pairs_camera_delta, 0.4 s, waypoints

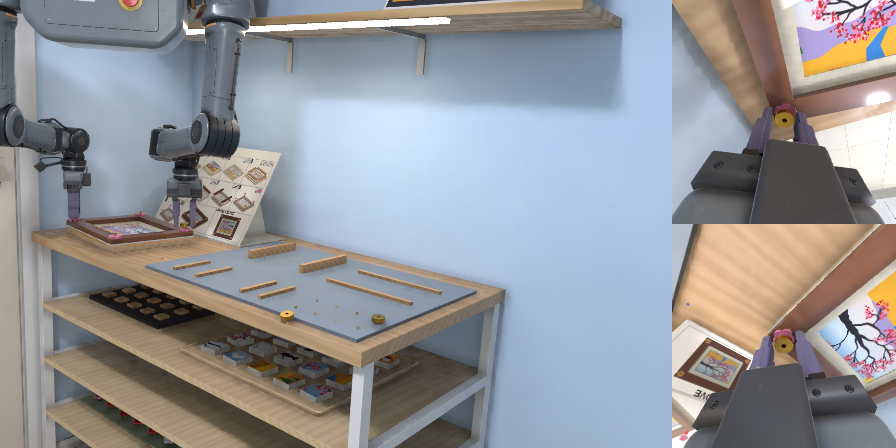R -429 -6 1749, -6 98 18, -99 -3 -17, 33. L -760 -35 1794, -6 98 18, 33 19 -93, 33. Base. Camera 402, 6 -98 -18

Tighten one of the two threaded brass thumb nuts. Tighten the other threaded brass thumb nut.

R: position x=+1 y=+0 z=-1 rotation rx=+2.9 ry=-47.1 rz=-8.5 | L: position x=+1 y=+0 z=+0 rotation rx=+2.9 ry=-46.7 rz=-8.8 | base forward=+0 left=+0 turn_left=+0.1
